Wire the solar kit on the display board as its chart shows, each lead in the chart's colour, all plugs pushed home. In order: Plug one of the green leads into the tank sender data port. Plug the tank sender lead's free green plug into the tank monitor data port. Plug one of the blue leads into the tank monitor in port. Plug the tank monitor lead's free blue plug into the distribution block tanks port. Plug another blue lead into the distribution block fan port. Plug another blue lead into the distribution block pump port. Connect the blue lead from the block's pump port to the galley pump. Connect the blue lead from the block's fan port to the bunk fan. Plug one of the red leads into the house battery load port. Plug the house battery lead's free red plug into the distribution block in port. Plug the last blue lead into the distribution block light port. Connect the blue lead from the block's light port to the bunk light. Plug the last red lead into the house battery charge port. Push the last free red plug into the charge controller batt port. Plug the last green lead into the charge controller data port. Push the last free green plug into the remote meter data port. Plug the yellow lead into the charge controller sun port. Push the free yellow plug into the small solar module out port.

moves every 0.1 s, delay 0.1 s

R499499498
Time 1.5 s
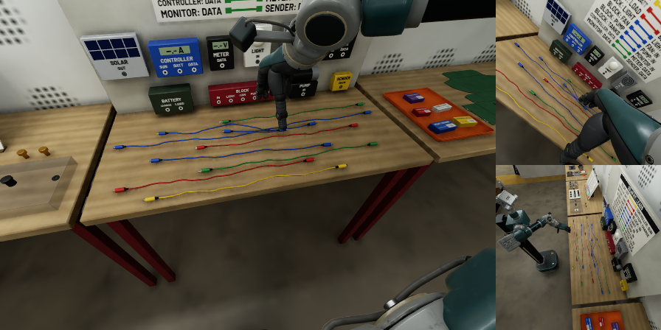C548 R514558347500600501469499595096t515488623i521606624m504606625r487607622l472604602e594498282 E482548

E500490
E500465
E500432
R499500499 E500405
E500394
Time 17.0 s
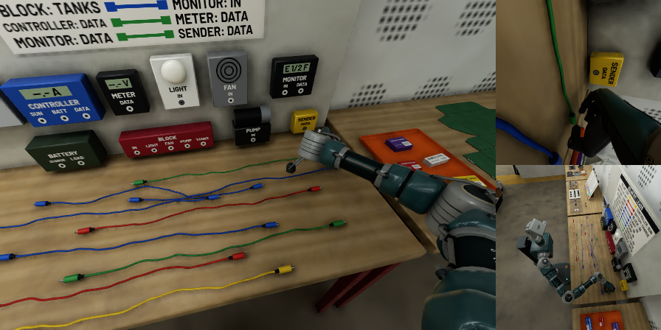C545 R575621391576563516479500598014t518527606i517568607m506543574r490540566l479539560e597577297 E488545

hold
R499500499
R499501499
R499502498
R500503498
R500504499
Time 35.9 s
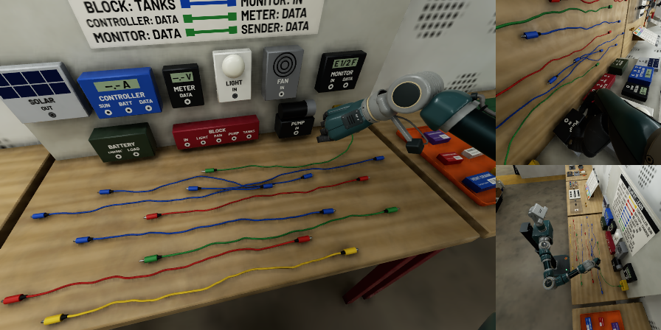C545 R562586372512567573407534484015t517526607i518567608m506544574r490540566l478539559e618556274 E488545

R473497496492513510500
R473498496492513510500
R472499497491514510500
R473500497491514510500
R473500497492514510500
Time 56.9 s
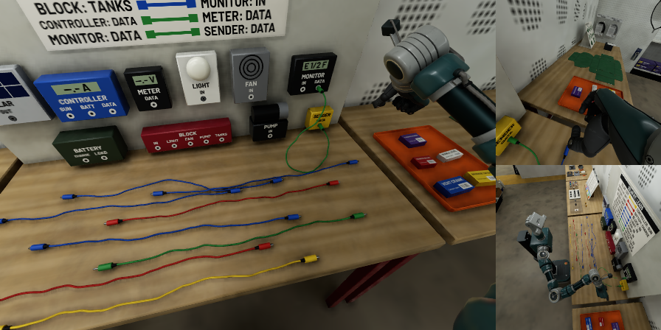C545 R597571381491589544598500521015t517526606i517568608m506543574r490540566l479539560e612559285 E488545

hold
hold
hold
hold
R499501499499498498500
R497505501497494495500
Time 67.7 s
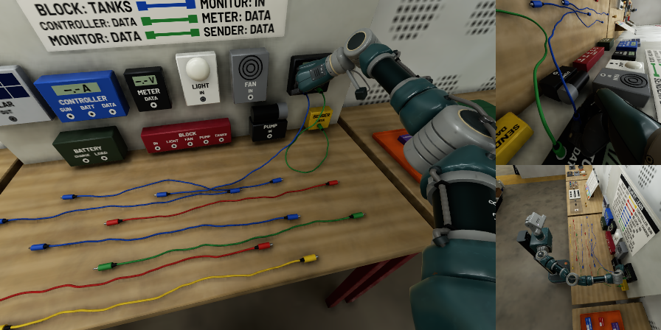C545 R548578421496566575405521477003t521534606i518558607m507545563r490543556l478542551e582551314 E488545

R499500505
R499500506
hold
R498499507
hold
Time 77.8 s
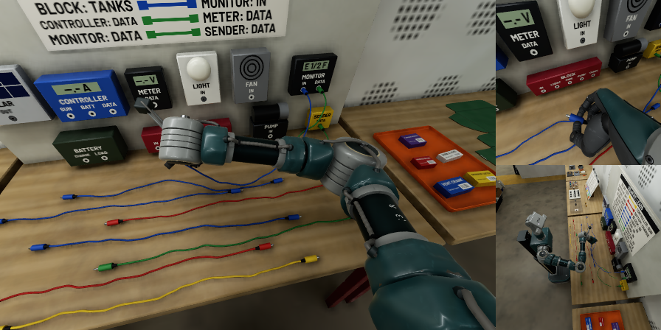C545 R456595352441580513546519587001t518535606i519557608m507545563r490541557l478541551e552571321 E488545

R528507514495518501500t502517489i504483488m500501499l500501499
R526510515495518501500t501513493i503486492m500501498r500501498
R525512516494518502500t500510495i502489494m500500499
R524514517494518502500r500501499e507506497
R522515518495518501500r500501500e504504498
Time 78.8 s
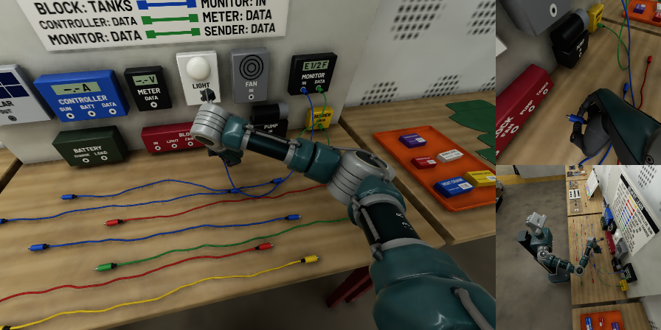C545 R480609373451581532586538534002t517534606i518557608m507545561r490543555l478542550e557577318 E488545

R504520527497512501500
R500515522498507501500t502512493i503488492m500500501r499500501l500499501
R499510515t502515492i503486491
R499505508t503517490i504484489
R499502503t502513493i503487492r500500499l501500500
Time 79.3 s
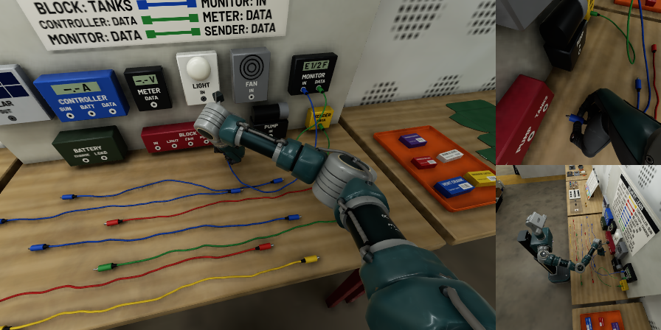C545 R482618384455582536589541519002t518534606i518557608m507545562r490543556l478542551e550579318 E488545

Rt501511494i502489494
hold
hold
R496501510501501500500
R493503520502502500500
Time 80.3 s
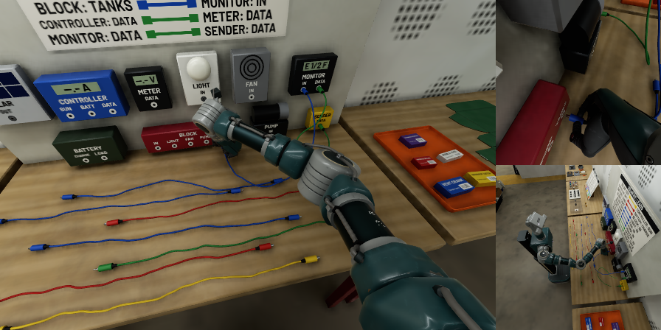C545 R480620395455581538589541518002t518534606i518557608m507545562r490543556l478542551e542578319 E488545

hold
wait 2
R499500500
R499500501
R499500502
R498499502
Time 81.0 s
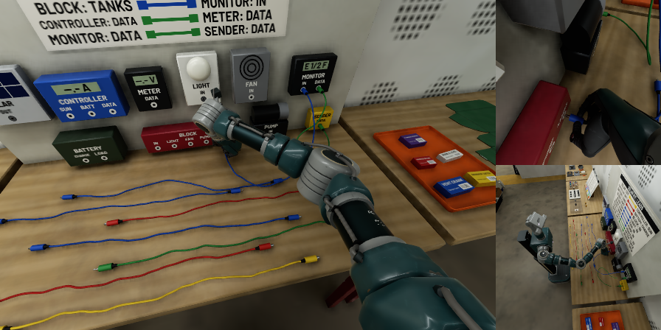C545 R480620396455581538589541518002t518534606i518557608m507545562r490544555l478542551e541577319 E488545

R498498503
R498498502
R498499501t502512494i503488493
Rt502514492i503486491
Rt503517490i504484489
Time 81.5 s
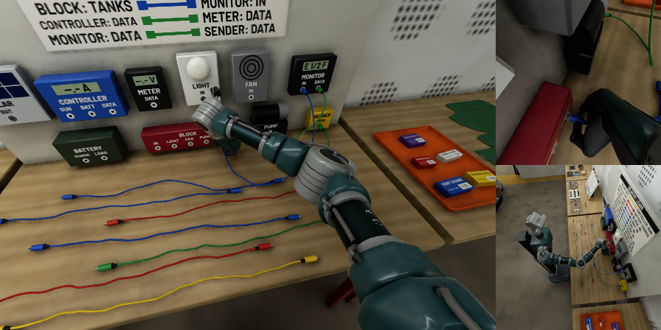C545 R479620397455581538589541518002t518534606i518557608m507545562r490544555l478542551e540576320 E488545

Rt503519489i504482488
R499499501t503522486i505479485
R499498502t503523485i505478484
R498497503
R498497504
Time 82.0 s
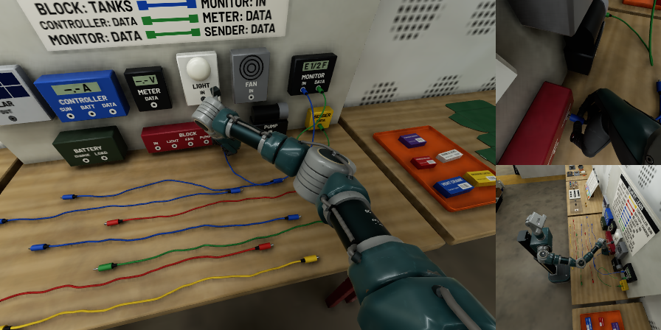C545 R479620397455581538589541518002t518535606i518557608m507545562r490544555l478542551e539576320 E488545

R498497505
R498498506
R497498506
R498497505
R498497504
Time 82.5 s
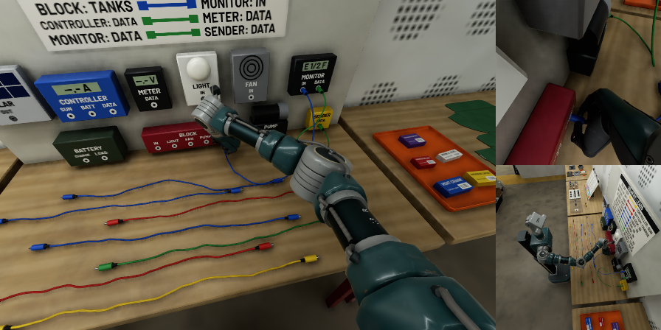C545 R479620399456581538590541518001t517535606i518557608m507545562r490544555l478542551e538576320 E488545

R498498505
R497499505501500500500
R497499506
R497498507
hold
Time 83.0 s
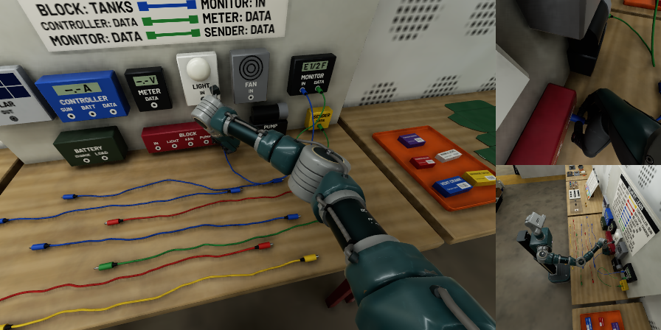C545 R478620400456581538590541518001t516535605i518557608m507545562r490544555l478542551e536575321 E488545

hold
hold
R499498503t503512494i503487493
R499498500t501500500i500499500
R499499498t500499500i500501500
R500499496t500498500i500501500
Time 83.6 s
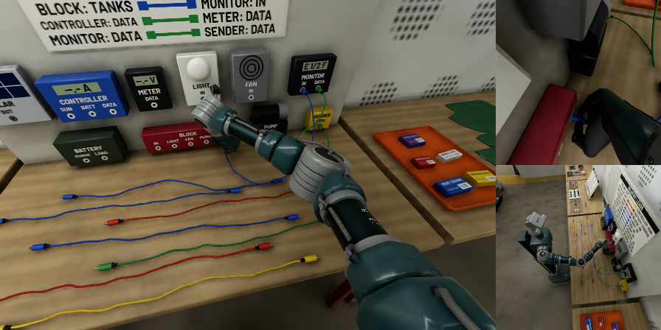C545 R478619400456581539590541518002t515535606i518559609m507545562r490544555l478542551e537575320 E488545

Rt500497500i500501499
R500498495t500497500i500502499
R503489490t500492501i499509499m500499504r500498504l500499503
R507480485500499499500t501494501i499509499m500498507r500499504
R508477481502494498500i499505500m500498507r500498507l501498506
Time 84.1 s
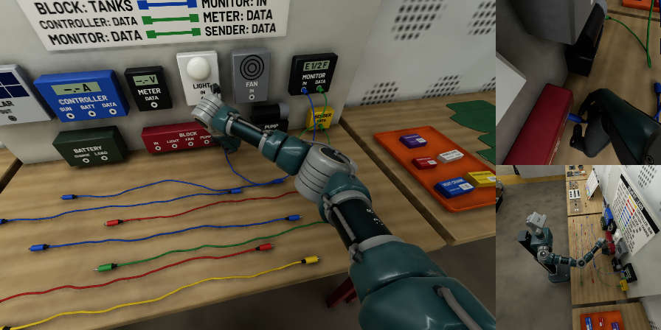C545 R480616396455581538590540519012t515528606i517566608m507544565r490542558l478541552e540576320 E488545

R504478479504487496500t502500500m500500506r500499504e524494501
R500480478505484495500i500499500m500500505r500500503l500500503e523493500
R496482477505484495500i500499500r500500502l500500502e520494499
R494485475505484495500r500500502
R492487474505484495500
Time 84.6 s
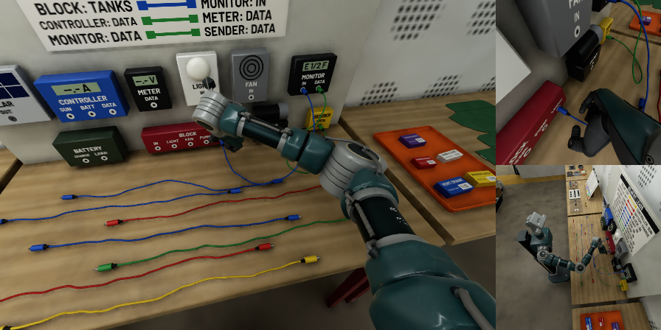C545 R480606385453582534585531542014t517527606i517568608m507543574r490541564l478539558e552573320 E488545

R491488473505484495500r500499501l501500501
R489489472505484495500r500499501
R487491472504484495500r500499501l500500501
R485493472504484496500e505495500
R483495472505484496500
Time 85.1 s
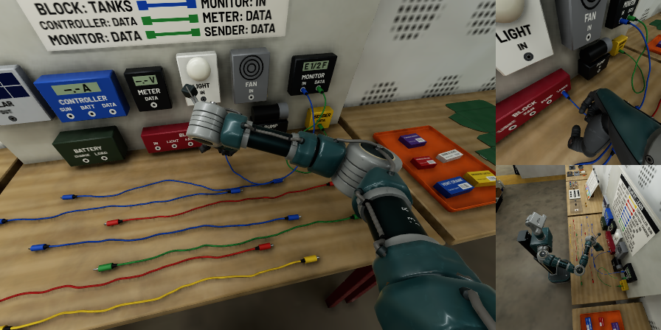C545 R475600371452583527571519568014t517527606i517568608m507543574r490540566l479539560e558572319 E488545

R482498473505484495500
R479503475505484495500
R478508478505484495500
R479515484505484495500
R483522489505485496500e498506499
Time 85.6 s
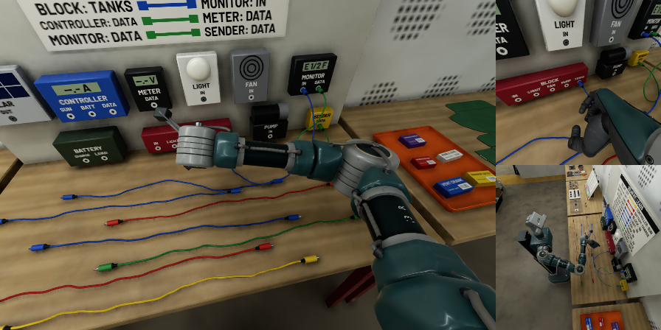C545 R466601359452585522551507586014t517527606i517568608m507543574r490540566l478539560e557571320 E488545

R489525494504489497500e501508498
R494523497502493498500e502508498
R497514499
hold
hold
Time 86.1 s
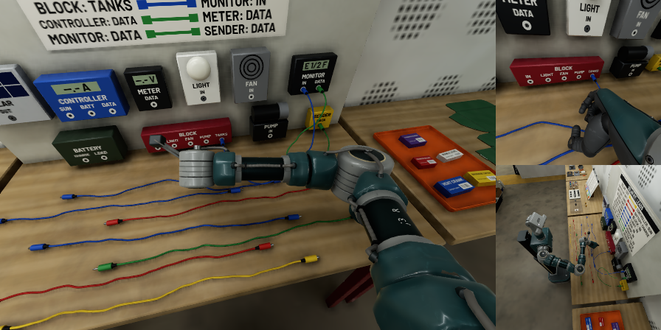C545 R461612356453587518536500593014t517527606i517568608m507543574r490540566l478539560e557574319 E488545

hold
R499505500
R499512501
R499517501
R499518501
R499516500
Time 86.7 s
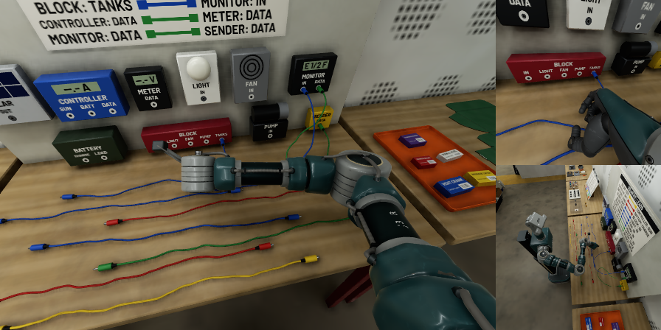C545 R461618357453587518536500593014t517527606i517568608m507543574r490540566l478539560e557577318 E488545

R499512499
R499508498
R500504499
hold
hold
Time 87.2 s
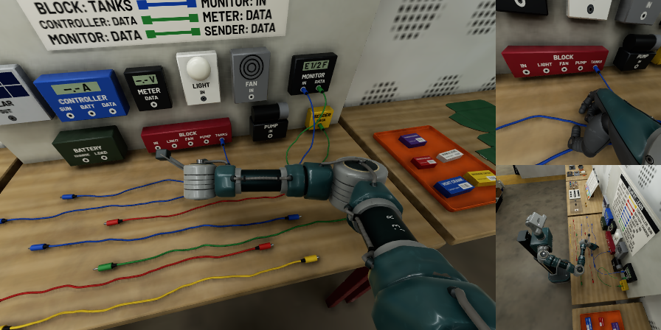C545 R461623357453587518536500593014t517527606i517568608m507543574r490540566l478539560e556580317 E488545

R499500499
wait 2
R499501499
R499502498
R500503498
R500503499
R500504499
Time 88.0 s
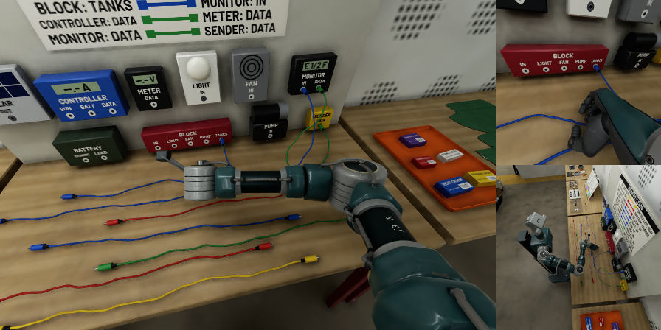C545 R460624357453587518536500593014t517527606i517568608m507543574r490540566l478539560e556581317 E488545

R499505499e500499500
R499504499
R499503499
R499504499
R499504499
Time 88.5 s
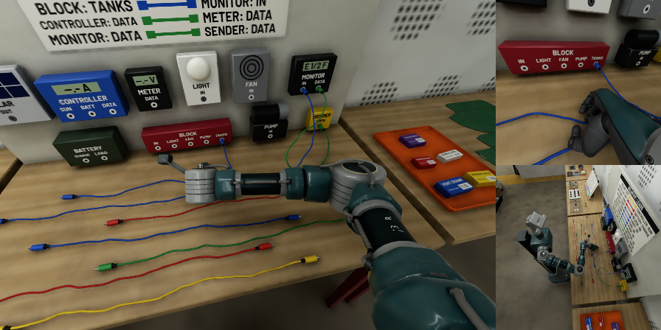C545 R461626357453587518536500593014t517527606i517568608m507543574r490540566l478539560e556581317 E488545

R499505499
R500500499
hold
R499500499t499499500
hold
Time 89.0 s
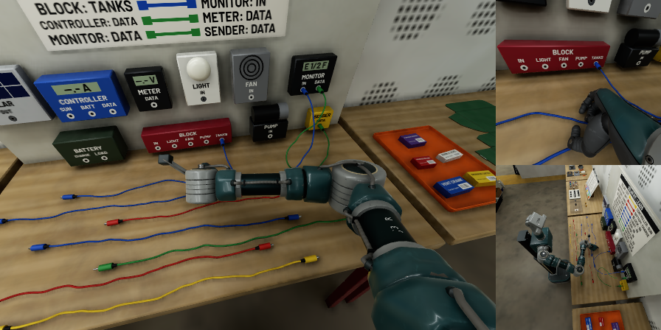C545 R461627357453587518536500593014t518526606i517568607m507543574r490540566l478539560e556582317 E488545

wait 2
Rt500504500i500495500
hold
Rt500504500i500495500
Rt500503500i501495500
R500500500t500503500i501495500
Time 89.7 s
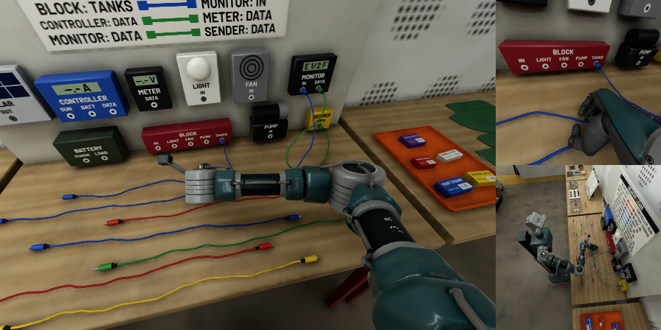C545 R460627357453587518536500593009t518529606i518562608m507543574r490540566l478539560e556582317 E488545

Rt500503500i501495500
Rt499504500i500495500
Rt499504500i500495500
Rt499504500i500495500
Rt500504500i501495500
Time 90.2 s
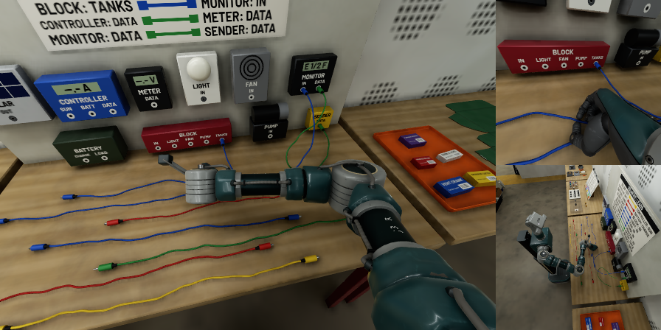C545 R461627357453587518536500593000t518533607i519554608m507543574r490540566l478539560e556582317 E488545

Rt500504499i501495499
Rt500504499i501495498
Rt499504500i500497499
Rt499502500
Rt501508495i502492494m500500499r500500499l501500499
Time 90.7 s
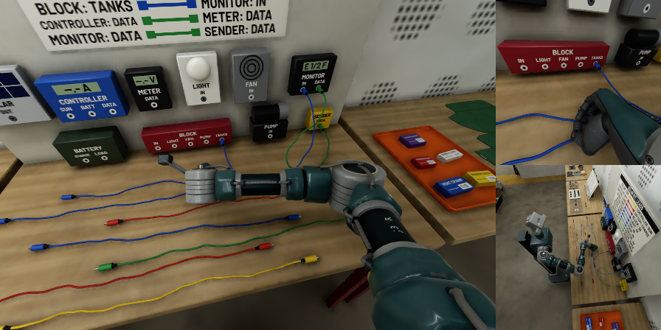C545 R461627357453587518536500593000t518537607i519550608m507543574r490540566l478539560e556582317 E488545

Rt502517488i504484487m500500497r500500497l501500497
Rt504525482i506478480m500500497
Rt504525482m500500497r500500497l501500497
R497497499m500500497r500500497
R494493499t504525481m500500497r500500497l500500498
R488490500t503524482i505480481m500500497r500500497l500500498
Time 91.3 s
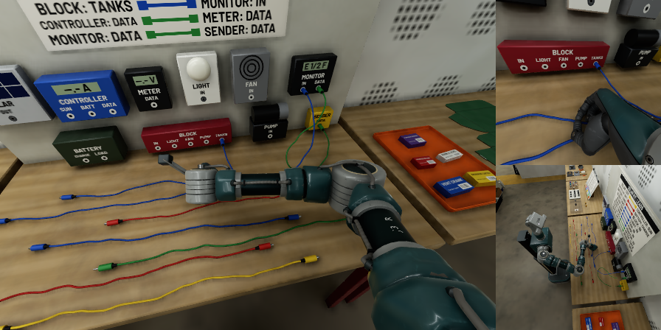C545 R460626357453587518536500593000t518537607i520549608m507543569r490540562l479539556e556581317 E488545

R480491500t503521486i504483485m500500497l500500498
R475494500t502516490i503486489m500500497r500501497l500501498
R473497500t502514492i503488491m500500497l500501498e475498503
R473498501m500500497l500501498e475498502
R474499501m500501498r499501499e475499501
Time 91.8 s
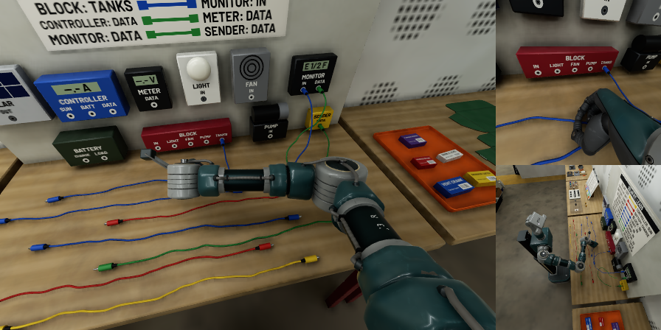C545 R450623358453587518536500593000t517537607i520549608m507544565r490540557l479540552e546581318 E488545

R474500501l500501499e475499500
R474501500m500501500r500502499
R476501500
R480500500
R487499500
